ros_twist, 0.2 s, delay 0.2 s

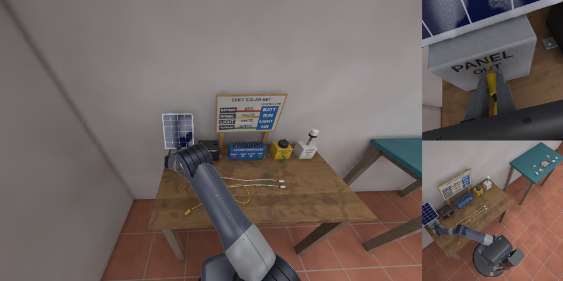R 710 329 53, 73 -1 -68, -1 -100 0, 13. Base. Camera 28 151 754, 78 -4 -62, -5 -100 0

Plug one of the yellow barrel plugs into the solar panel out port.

twist: {linear: {x: -0.001, y: -0.005, z: 0.001}, angular: {x: 0.00, y: 0.01, z: 0.01}}
gripper: {position: 0.031}
cmd_vel: {linear: {x: 0.000, y: 0.000}, angular: {z: 0.00}}
